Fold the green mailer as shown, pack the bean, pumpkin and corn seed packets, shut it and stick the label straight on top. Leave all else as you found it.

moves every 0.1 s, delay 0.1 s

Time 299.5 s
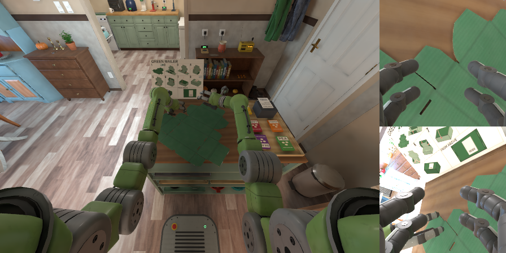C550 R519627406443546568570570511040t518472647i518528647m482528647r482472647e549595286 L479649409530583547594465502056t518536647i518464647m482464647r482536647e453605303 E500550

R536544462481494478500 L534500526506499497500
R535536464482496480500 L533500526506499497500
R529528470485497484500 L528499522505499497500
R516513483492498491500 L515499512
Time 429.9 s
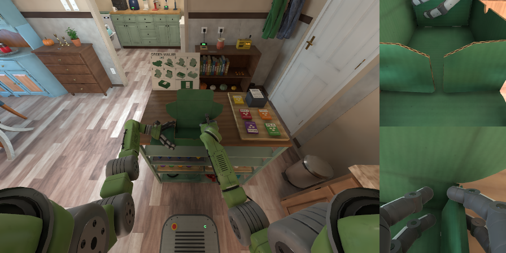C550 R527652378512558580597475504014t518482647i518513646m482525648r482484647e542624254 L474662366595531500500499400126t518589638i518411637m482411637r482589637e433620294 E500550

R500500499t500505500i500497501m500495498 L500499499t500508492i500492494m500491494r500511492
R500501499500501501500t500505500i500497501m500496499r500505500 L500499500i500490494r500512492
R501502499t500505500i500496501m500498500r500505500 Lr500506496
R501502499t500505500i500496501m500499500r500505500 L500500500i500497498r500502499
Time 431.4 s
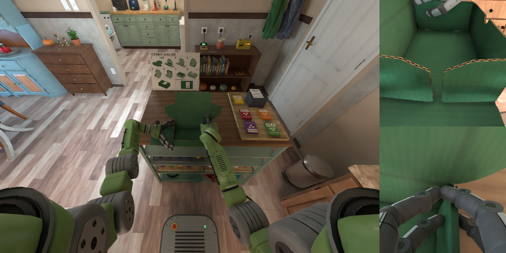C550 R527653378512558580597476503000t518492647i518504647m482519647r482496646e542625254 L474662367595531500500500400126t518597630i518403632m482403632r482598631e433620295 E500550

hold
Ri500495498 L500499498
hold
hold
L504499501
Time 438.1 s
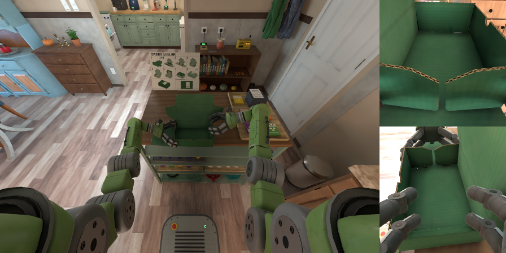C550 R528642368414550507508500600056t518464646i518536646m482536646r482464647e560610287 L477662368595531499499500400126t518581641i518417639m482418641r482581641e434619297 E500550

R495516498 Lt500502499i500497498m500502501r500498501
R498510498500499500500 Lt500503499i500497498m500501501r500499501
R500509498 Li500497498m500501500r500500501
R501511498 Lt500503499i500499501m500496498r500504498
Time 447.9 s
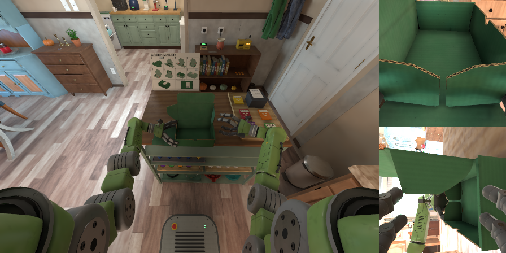C550 R541635365416527548531595500090t518447647i518554647m482553647r482447647e558620266 L477662369595531499499500400126t518580642i518420642m482421643r482580643e434618298 E500550

R500501495496497471500i500499500m500499500 Lt500467508i500549508m500560506
R499501495496497471500
R498501496496498471500e491494505
R497501495496498471500e490496505
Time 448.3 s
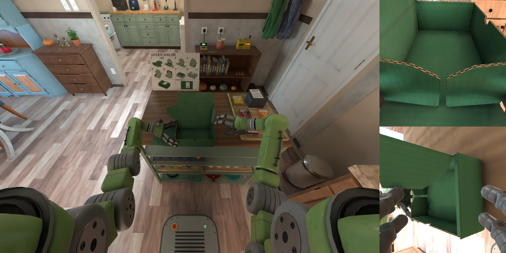C550 R542637363433561543566575497088t518448647i518552646m482553647r482447647e556615266 L477662369595531499499500400126t518580642i518420642m482421643r482580643e434618298 E500550

R496502495496497471500e488496506
R496502495496497471500e487497507
R494502496496498472500e486498507
R493502496497498473500e485500507 Le500500501
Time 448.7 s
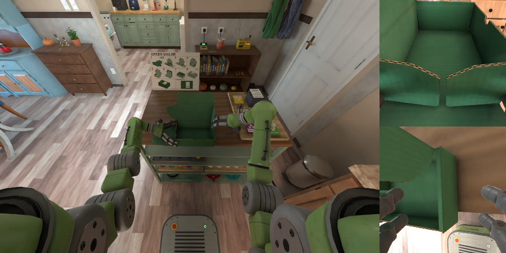C550 R541637361462585537591542497088t518448647i518552646m482552647r482448647e551613268 L478661369595531499499500400126t518580642i518420642m482421643r482580643e434618298 E500550

R490502496497498475500
R486503496497498477500
R474503497499499483500
R458503499
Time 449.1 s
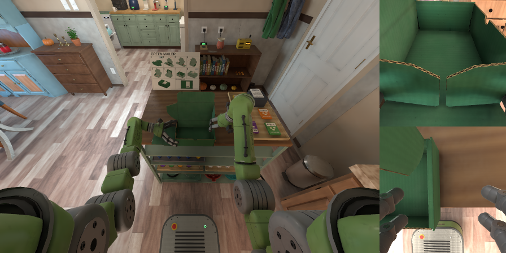C550 R538638360493594532600508498088t518448647i518552646m482552647r482448647e545612270 L478661369595531499499500400126t518580642i518420642m482421643r482580643e434618298 E500550

R448505502503500497500
R448509507507500499500
R461517513512500500500
R479524519517500501500
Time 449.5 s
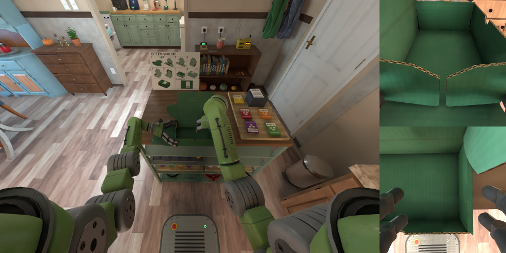C550 R520641361502593536600499498088t518448647i518552646m482552647r482448647e537613271 L478661369595531499499500400126t518580642i518420642m482421643r482580643e434618297 E500550

R494531522519499501500 Li500548508m500561505
R502535520520499501500
R504535516517499500500
R503531510514500500500
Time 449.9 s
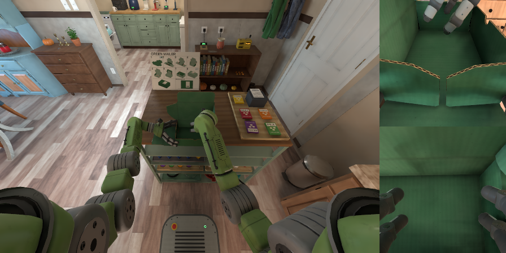C550 R514652371501583556600500498088t518448647i518552646m482552647r482448647e537624265 L478661369595531499499500400126t518580642i518420642m482421643r482580643e434618297 E500550

R503526505509500500500
R503522501
R502515500
hold
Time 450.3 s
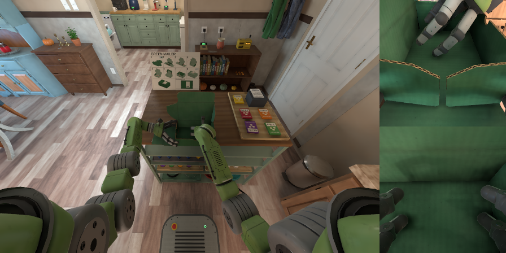C550 R515662374501574567600500498088t518448647i518552646m482551647r482448646e539630261 L478661369595531499499500400126t518580642i518420642m482421643r482580643e434618298 E500550

R503511499
hold
hold
R503511497 L500499497t500484505i500524507m500530508r500469508
R503511494r500500501 L500499495t500499500i500500501m500500501r500500501
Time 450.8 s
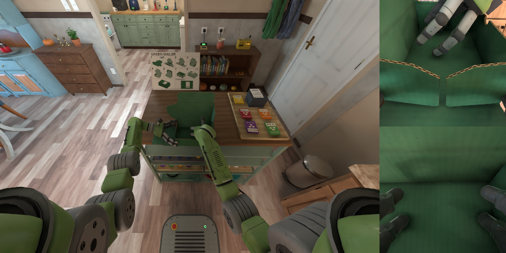C550 R514662375501574568600500499088t518448647i518552646m482552646r482448646e539630261 L478661369595531499499500400126t518580642i518420642m482420643r482580643e434618298 E500550

R503511492 L500499493t500501500i500499500m500499500r500501500
R503511490 L500499492t500502499i500500499m500500499r500502499
R503511490 L500499492t500502499i500501500m500500499r500502498
R503511490 L498499493t500503498i500500499m500499499r500503498
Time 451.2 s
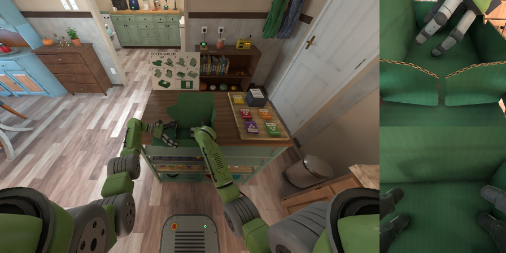C550 R514662373501573568600500499088t518448647i518552646m482552646r482448646e539630259 L478661367595531499499500400126t519582641i518416640m482417641r482582642e435619295 E500550

L487496496t500510492i500491494m500492493r500509493
L475492499t500512491i500483489m500487491r500512492
L468490501t500509494i500486492m500490494r500509494
Rm500500501 L469492500i500494497m500495497
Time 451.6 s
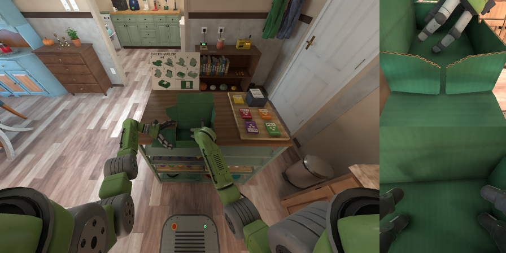C550 R514662372501573568600500499088t518448647i518552646m482552646r482448647e540631258 L471659366595531499499500400126t519593633i518405633m482408635r482591636e432618295 E500550

L480494500i500501501
Li500504502r500501499
Li500504502
Rr500499501 Li500502501
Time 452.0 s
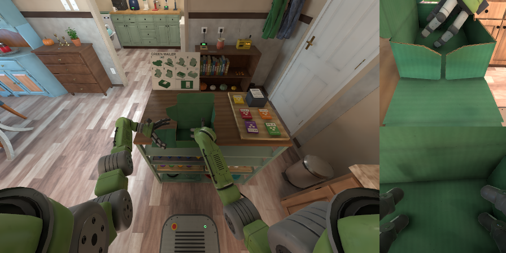C550 R515662372501573568600500499088t518448647i518552646m482552647r482448647e540631258 L464657366595531499499500400126t519595632i518405633m482406634r482594634e428615297 E500550

Lt500499500
hold
L498499498498498500500t500494505i500506504m500506504r500494504
Rr500499500 L494498496493495501500t500489509i500511508m500512508r500488508
L490497494490493502500t500489508i500511507m500512508r500488508
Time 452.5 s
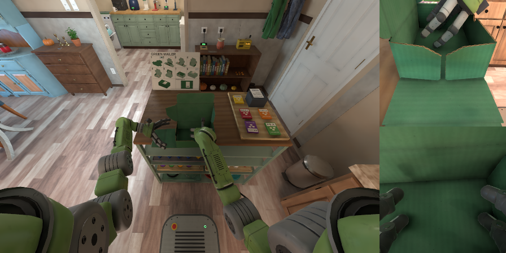C550 R514662372501573568600500499088t518448647i518552646m482552647r482448647e540631258 L464657366595531499499499400126t519593633i518407634m482407634r482594634e428616296 E500550

L489496493488492503500t500488508i500511507m500512508r500489508
L489496493488492503500t500489506i500513507m500511507r500489507
Rm500500499 L489496493488492503500i500511506m500511505r500488505
L489497493489492502500t500493503i500511504m500512503r500486503
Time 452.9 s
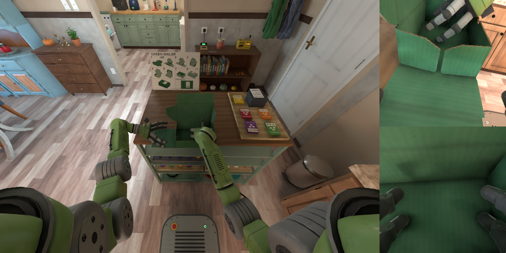C550 R514662372501573568600500499088t518448647i518552646m482552647r482448647e540631258 L459656363594535505511484402126t519578644i518420643m482421644r482580644e428616291 E500550

L489497493489492502500t500494501i500510501m500511501r500488501
L488497493488492502500t500494500i500513500m500512500r500488500
Rm500500501r500499500 L489496494488492503500t500495500i500511500m500511500r500488500
L489496494488492503500t500493500i500511500m500511500r500488500
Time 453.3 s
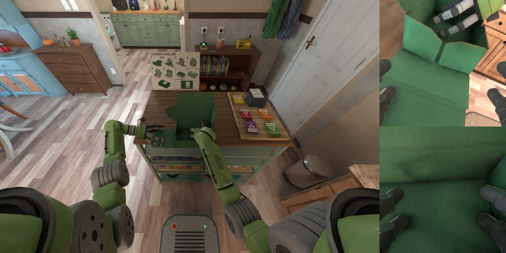C550 R514662372501573568600500499088t518448647i518552646m482552646r482448647e540631258 L454655361592539510523469408118t519569647i518435647m482436647r482564647e427615286 E500550

L489496493489492502500t500490500i500512500m500511500r500488500
L489496493489492502500t500490500i500511500m500511500r500488500
L489497493488492502500t500491500i500512500m500511500r500488500
L489496494488492503500t500492500i500512500m500511500r500488500
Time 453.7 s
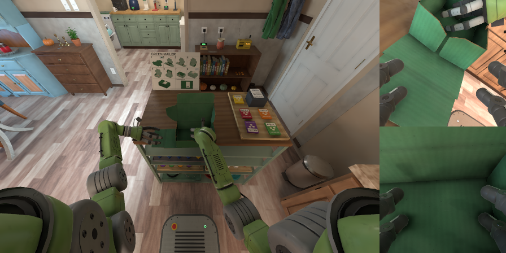C550 R514662372501573568600500498088t518448647i518552646m482552646r482448646e540631258 L449654358589544514535455418093t518558647i518449647m482449647r482549647e427614282 E500550

L489496494488492503500t500491500i500512500m500511500r500495500
L489496494489492503500t500490500i500505500m500505500r500495500
L489497493489492502500t500490500i500505500m500505500r500496500
L490496494488492502500t500490500
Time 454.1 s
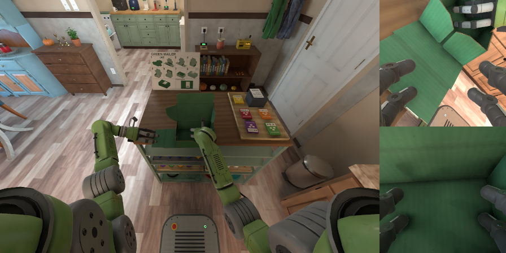C550 R514662372501573568600500498088t518448647i518552646m482552646r482448646e540631258 L444652356585550516546444431070t518547647i518461647m482461647r482539647e427611279 E500550

L490496494488492502500t500500499i500502500m500502500r500498500
L489496494488492503500t500492499i500516497m500516497r500485497
L489497494488492503500t500498500i500501500m500501500r500499500
Rm500499501 L489496494489492503500t500492500i500508499m500508499r500492499
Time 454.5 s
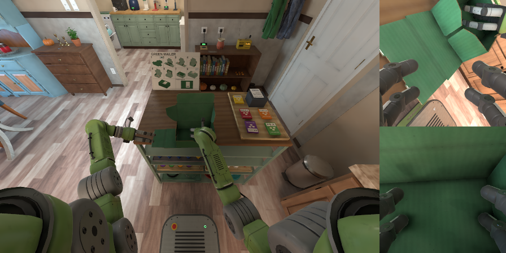C550 R514662372501573568600500498088t518448647i518552646m482552646r482448646e540631258 L439651354582555517555435447058t518540646i518466646m482466646r482534646e427608277 E500550

L489496494489492503500t500499500i500493501m500493501r500507501
Rr500499501e501501498 L489496493488492503500e498495498
L489496494488492502500e498496499
Re501499498 L489496494488492502500e498499499
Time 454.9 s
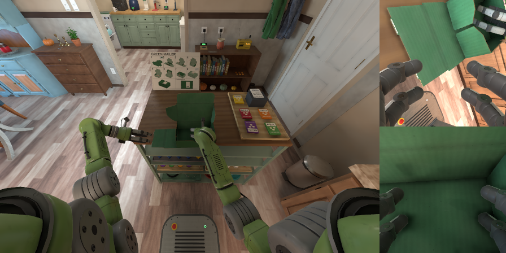C550 R514662372501573568600500498088t518448647i518552646m482552647r482448646e540631258 L434650351577561517563430465052t518535646i518467646m482467646r482533646e426606276 E500550

L490497494488492503500e498498500
Re502508498 L490499494489492503500i500499500e499498499
L490502495489492503500e497498501
Rr500499500 L491509496490493502500e497500502
